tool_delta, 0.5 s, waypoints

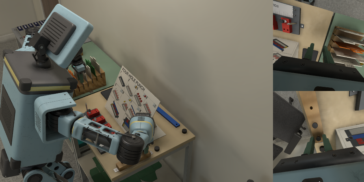R -10 1225 1123, 0 100 0, -52 0 85, 28. L -397 1098 1606, 1 100 1, -52 0 85, 31. Base. Camera 1280, -2 60 80, 100 4 0

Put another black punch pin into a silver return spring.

R500500502500500500472 L500500500 B500500500
